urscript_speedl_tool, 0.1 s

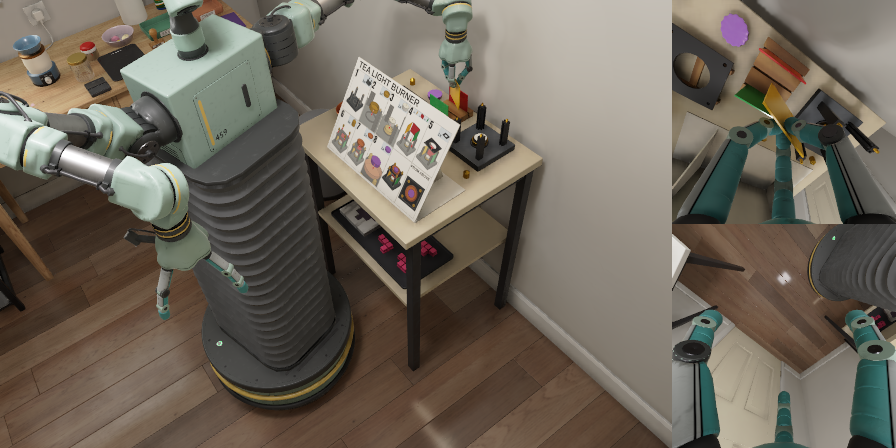R -335 843 622, 0 100 0, 66 0 75, 142, tips 0 -82 147, 71 41 147, -71 41 147. L 249 1074 1478, 3 100 2, 99 -3 16, 0, tips 0 9 147, 5 -4 146, -6 -4 146. Base. Camera 1235, -8 75 66, 99 10 0

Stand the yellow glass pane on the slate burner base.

speedl(in_tool([0.000, 0.000, 0.000, 0.00, 0.00, 0.00]), a=5) # right
rq_move(0) # right
set_thumb([0.000, 0.000, 0.000]) # right
set_index([0.000, 0.000, 0.000]) # right
set_middle([0.000, 0.000, 0.000]) # right
speedl(in_tool([-0.103, 0.064, -0.077, -0.01, -0.07, 1.45]), a=5) # left
rq_move(239) # left
set_thumb([0.000, 0.000, 0.000]) # left
set_index([0.000, 0.000, 0.000]) # left
set_middle([0.000, 0.000, 0.000]) # left
set_base([0.000, 0.000, 0.00])
